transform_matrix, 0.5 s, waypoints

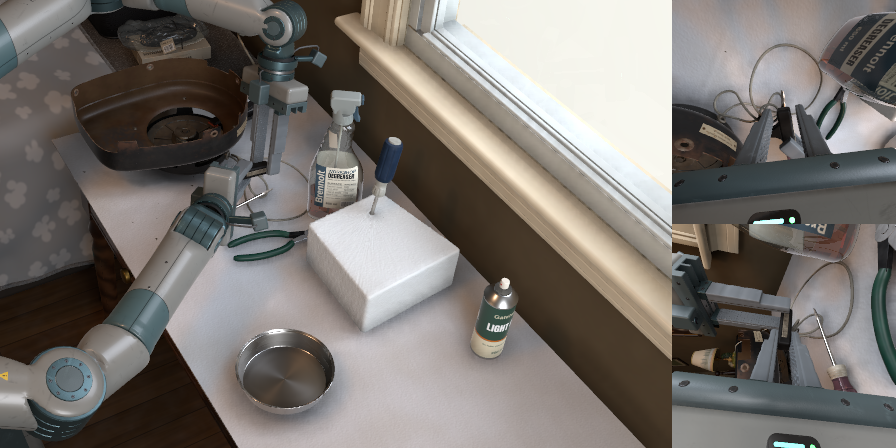R 499 518 77, 0 96 -29, 0 -29 -96, 18. L 527 561 74, -1 -30 -96, 82 -55 17, 36. Camera 874 -690 1160, -12 72 -69, 97 23 7
right matrix: 1.000 -0.001 -0.004 0.499 0.004 -0.294 0.956 0.518 -0.002 -0.956 -0.294 0.077; gripper: 0.018
left matrix: 0.577 0.816 -0.006 0.527 0.779 -0.553 -0.295 0.561 -0.244 0.165 -0.955 0.074; gripper: 0.036

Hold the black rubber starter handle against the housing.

right matrix: 0.999 0.042 -0.001 0.495 0.013 -0.282 0.959 0.520 0.040 -0.958 -0.283 0.075; gripper: 0.000
left matrix: 0.610 0.792 0.001 0.532 0.782 -0.602 -0.159 0.634 -0.125 0.098 -0.987 0.111
